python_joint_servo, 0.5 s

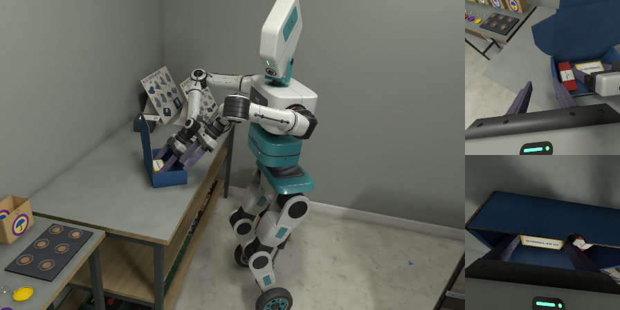R joints 91 34 -123 108 -148 56 -82, 558 -139 823, 64 6 -77, -9 100 0, 113. L joints 109 13 -117 122 -124 79 123, 464 46 933, 64 5 -77, 9 -100 1, 55. Torso joints 361. Base. Camera 703 1317 1663, -30 -84 -46, -95 29 9
right.servo_j([1.582, 0.590, -2.140, 1.887, -2.582, 0.972, -1.423])
right.gripper.move(0.113)
left.servo_j([1.897, 0.225, -2.048, 2.131, -2.160, 1.377, 2.139])
left.gripper.move(0.055)
torso.move(0.361)
base.move(0.000, 0.000, 0.000)

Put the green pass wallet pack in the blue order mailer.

right.servo_j([1.739, 0.642, -2.093, 1.992, -2.402, 1.032, -1.514])
